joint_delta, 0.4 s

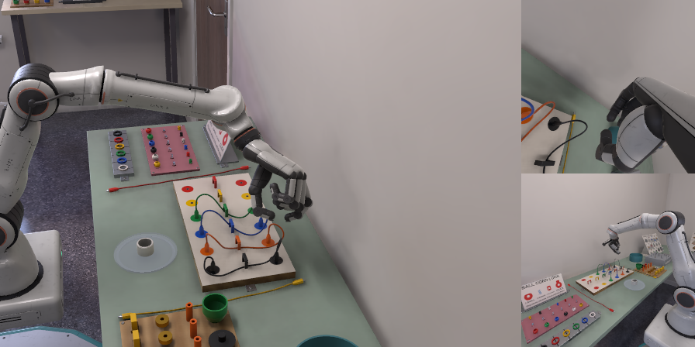R joints 6 17 86 -63 59 13, 699 -213 162, -16 -48 -86, 92 -38 5, 8, tips 25 46 155, 25 88 157, 9 61 105, -14 57 94, -30 55 84. Torso joints 333. Base. Camera 314 -1278 1002, 25 81 -53, 96 -28 4

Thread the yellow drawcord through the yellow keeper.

R529590345521670587501t500499500i500500500m500500501r500500500l500500501 B500500500
